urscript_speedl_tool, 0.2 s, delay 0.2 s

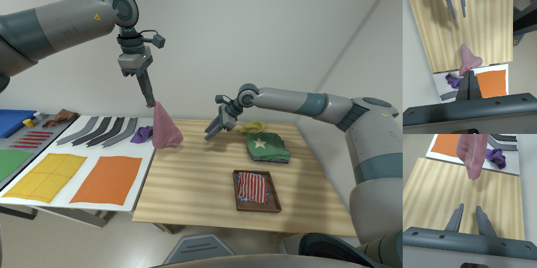R 30 479 447, -54 84 4, 4 -2 100, 36. L -194 287 444, 0 100 0, -6 0 -100, 2. Base. Camera 659, 0 73 68, 100 0 0

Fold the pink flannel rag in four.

speedl(in_tool([0.003, -0.002, 0.003, 0.00, 0.00, 0.00]), a=5) # right
rq_move(184) # right
speedl(in_tool([-0.004, 0.000, -0.018, 0.01, -0.01, -0.02]), a=5) # left
rq_move(249) # left
set_base([0.000, 0.000, 0.00])
